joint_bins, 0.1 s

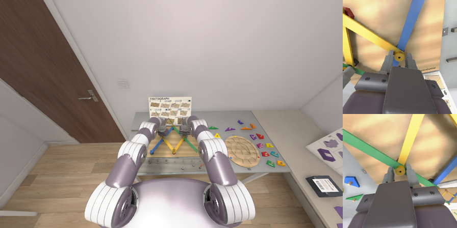R joints -7 85 14 41 0 40 -165, 569 -125 58, 0 0 -100, 14 99 0, 36. L joints -14 90 7 40 0 42 165, 569 66 58, 0 0 -100, 48 88 0, 35. Torso joints 882. Base. Camera 24 -2 965, 67 -1 -74, -2 -100 0

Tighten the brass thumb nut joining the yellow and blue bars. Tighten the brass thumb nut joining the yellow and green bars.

128 128 128 128 128 128 149 97 128 127 129 129 128 126 106 96 128 128 128 128
